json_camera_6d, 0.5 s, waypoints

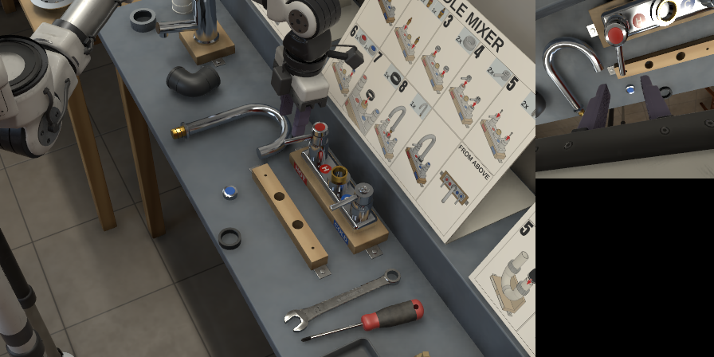R 42 -102 1309, -12 65 75, 39 72 -57, 42. Base. Camera 1108, 0 -64 -77
{"arm": {"position": [0.042, -0.102, 1.309], "rotation": [0.914, -0.225, 0.338, 0.389, 0.723, -0.571], "gripper": 0.042}, "base": [0.000, 0.000, 0.000]}

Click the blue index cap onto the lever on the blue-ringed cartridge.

{"arm": {"position": [-0.052, -0.011, 1.371], "rotation": [0.906, -0.014, 0.422, 0.291, 0.745, -0.601], "gripper": 0.042}, "base": [0.000, 0.000, 0.000]}
